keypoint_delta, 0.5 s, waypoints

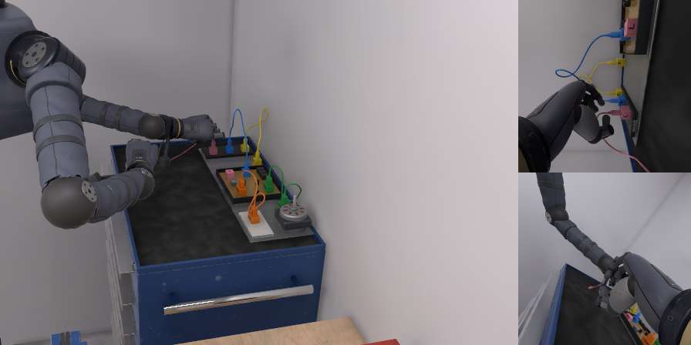R -275 717 1444, -9 67 74, -9 -74 67, 8, tips 18 30 106, 18 64 108, 6 44 74, -10 40 66, -21 39 59. L -102 772 1749, 30 54 79, -94 30 16, 11, tips 17 -29 106, 18 -65 108, 6 -43 74, -10 -40 66, -21 -40 59. Base. Camera 841, 3 45 89, 100 -6 0

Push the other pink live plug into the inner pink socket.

R500500501500504496499497502t500500500i500500500m500500500r500500500l500500500 L479424523495566431504569425t500500500i499500500m500500500r500500500l501501501 B500500500
